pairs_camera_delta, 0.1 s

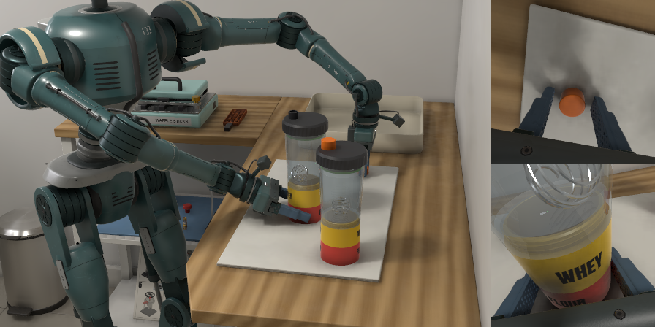R 138 106 1771, 94 34 9, -5 37 -93, 77. L 315 12 2002, 2 92 38, -26 37 -89, 46. Base. Camera 799, -3 -93 -38

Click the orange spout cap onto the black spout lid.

R: rotation rx=+0.1 ry=+0.0 rz=-0.1 grip=-4 | L: position x=+0 y=+0 z=+0 rotation rx=+0.0 ry=-0.5 rz=-0.2 | base forward=+0 left=+0 turn_left=+0.0
